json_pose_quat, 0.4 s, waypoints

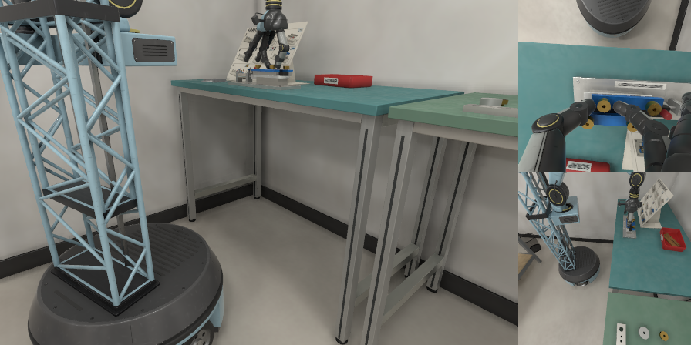R 561 -224 948, -1 -1 -100, 31 95 -1, 30, tips 0 -28 176, 30 124 157, 0 25 178, -30 125 157. Base. Camera -510 -825 951, 80 49 -35, 53 -85 1
{"arm": {"position": [0.561, -0.224, 0.948], "rotation": [0.003, -0.159, -0.987, 0.003], "gripper": 0.030, "thumb": [0.000, -0.028, 0.176], "index": [0.030, 0.124, 0.157], "middle": [0.000, 0.025, 0.178], "ring": [-0.030, 0.125, 0.157]}, "base": [0.000, 0.000, 0.000]}

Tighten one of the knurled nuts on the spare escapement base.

{"arm": {"position": [0.561, -0.225, 0.947], "rotation": [0.002, -0.162, -0.987, 0.003], "gripper": 0.006, "thumb": [0.000, -0.021, 0.176], "index": [0.030, 0.126, 0.155], "middle": [0.000, 0.016, 0.178], "ring": [-0.030, 0.126, 0.155]}}
